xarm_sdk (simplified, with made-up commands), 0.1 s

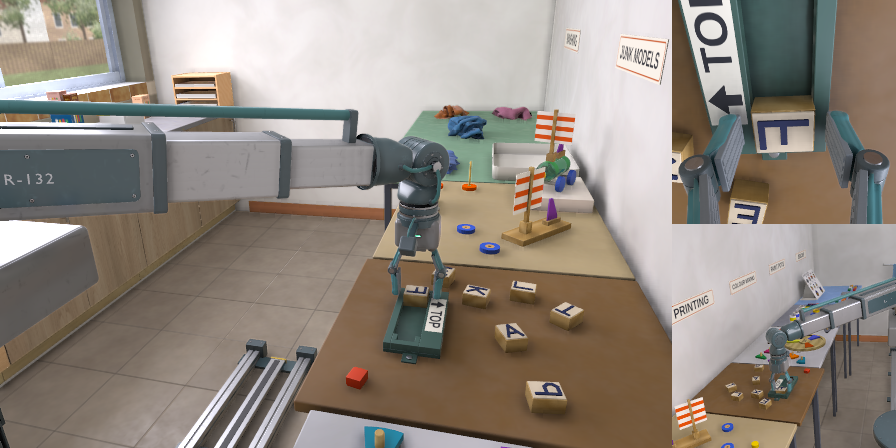R 573 473 721, 0 0 -100, -100 0 0, 58. Camera 664 -314 1152, -26 89 -36, 96 27 -4
arm.set_servo_cartesian([572.6, 473.3, 720.6, 180.0, -0.1, -90.1])
arm.set_gripper_position(510)

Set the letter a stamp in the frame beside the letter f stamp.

arm.set_servo_cartesian([573.9, 472.9, 736.6, 180.0, -0.1, -90.6])
arm.set_gripper_position(535)
